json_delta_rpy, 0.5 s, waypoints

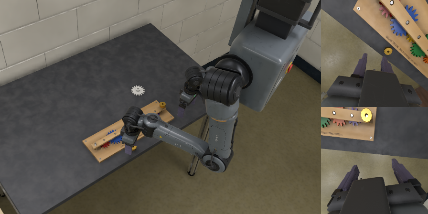R 242 -38 969, 0 0 -100, 0 -100 0, 94. L 332 273 926, 0 -1 -100, 22 -97 1, 41. Base. Camera -182 1101 2342, 29 -59 -76, -83 -55 11

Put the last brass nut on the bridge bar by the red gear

{"right": {"position": {"x": 0.1, "y": -0.5, "z": 0.0}}, "left": {"position": {"x": 16.2, "y": -48.6, "z": -51.9}, "rotation": {"roll": -0.2, "pitch": -0.3, "yaw": -32.8}}}
